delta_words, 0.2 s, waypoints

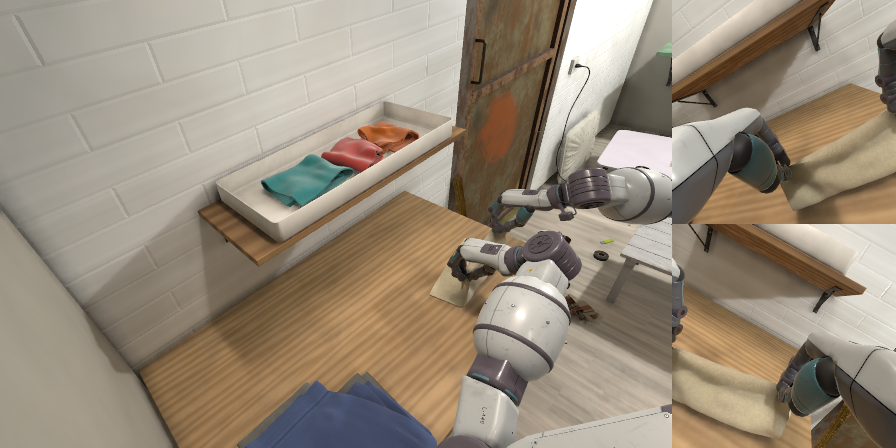R 403 730 855, -27 95 12, -68 -28 68, 0, tips 20 55 150, 28 65 154, 6 67 152. L 265 736 689, -15 96 25, 77 27 -58, 0, tips 20 -51 152, 26 -69 155, 6 -65 152. Base. Camera 844, -7 61 79, 99 11 0

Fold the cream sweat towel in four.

R left 22 down 12 away 15 ccw 2 tipleft 1t506524489i501482492m501493497 L left 11 down 13 away 6 tipaway 0t505471487i503523490m501506497 B501500500
